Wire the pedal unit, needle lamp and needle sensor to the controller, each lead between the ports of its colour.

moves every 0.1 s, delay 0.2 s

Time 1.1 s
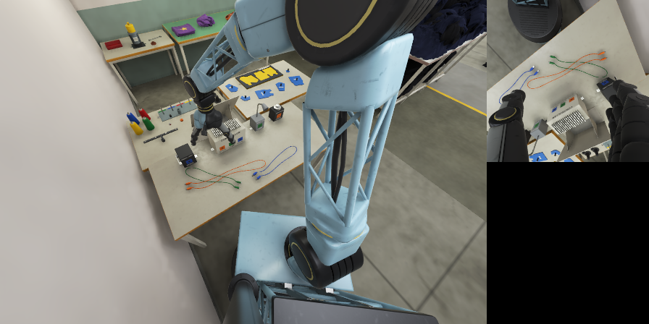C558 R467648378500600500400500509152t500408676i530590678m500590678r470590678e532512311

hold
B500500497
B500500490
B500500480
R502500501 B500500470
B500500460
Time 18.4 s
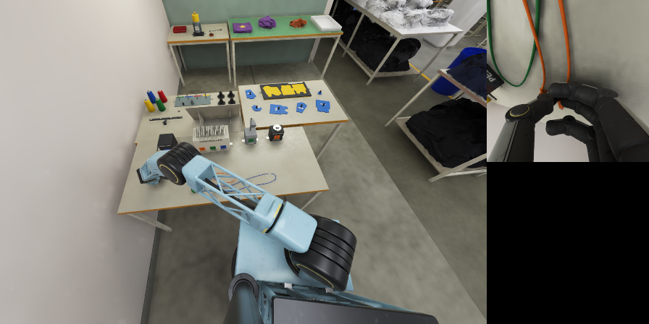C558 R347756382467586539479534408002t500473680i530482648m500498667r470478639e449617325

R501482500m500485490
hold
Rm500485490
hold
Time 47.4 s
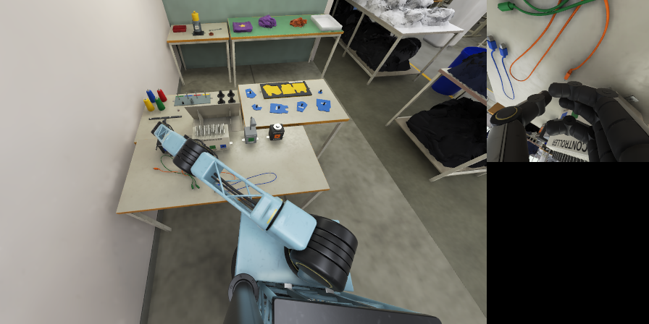C558 R420730415551586502441533574014t500458676i530482647m500495665r470478639e456624335

Re499503497
Re499505497
Re499505497
Re500506498
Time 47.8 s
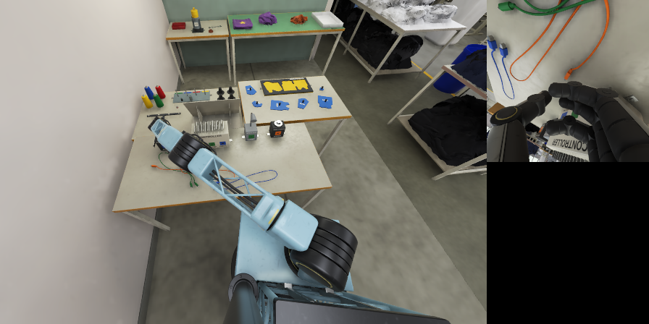C558 R420722415551586502441533574014t500458676i530482647m500495665r470478639e455617334

Re500505498
Re500506498
Re500505498
hold
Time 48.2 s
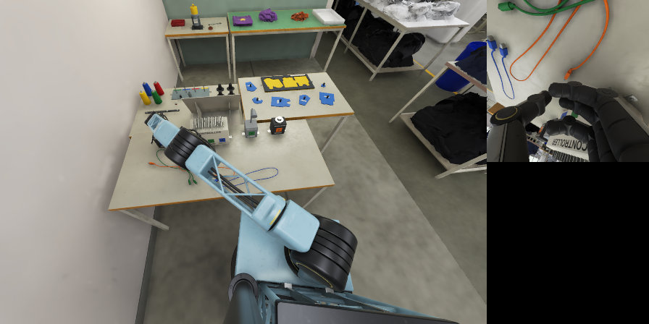C558 R420712415551586502441533574014t500458676i530482647m500495665r470478639e455609333

R500500500e500504500
R500501500
hold
hold
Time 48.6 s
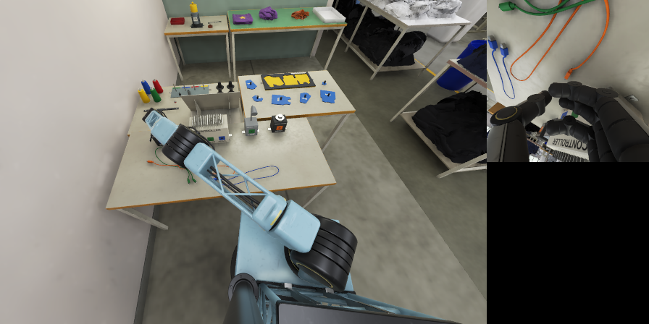C558 R420708415551586502441533574014t500458676i530482647m500495665r470478639e455606332

hold
R500500500
hold
hold
R502501500501505502500
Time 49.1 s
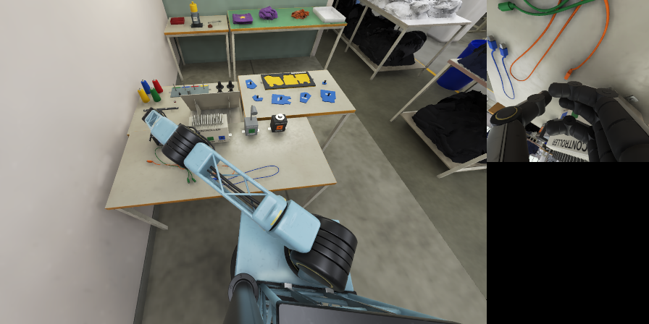C558 R420708415551586502441533574014t500458676i530482647m500495665r470478639e455606332

R503503500503511504500
R504503501504515505500
R503503500504515505500
R503503500505515505500
